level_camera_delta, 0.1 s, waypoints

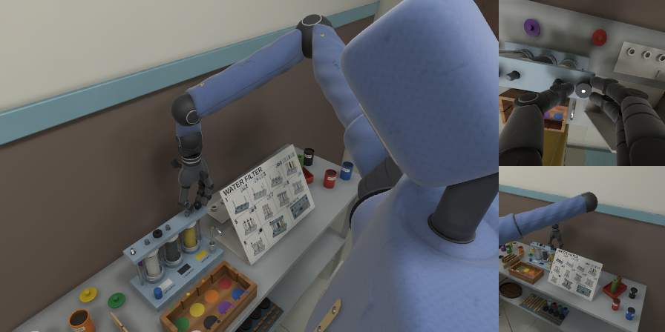R -171 760 833, 0 100 0, 55 0 84, 27, tips 0 -25 177, 15 24 178, -15 24 178. Base. Camera 1822, 1 58 81, 100 -2 0

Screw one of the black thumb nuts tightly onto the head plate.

R501500499500432500490t500503500i500492500m500493500 B500500500
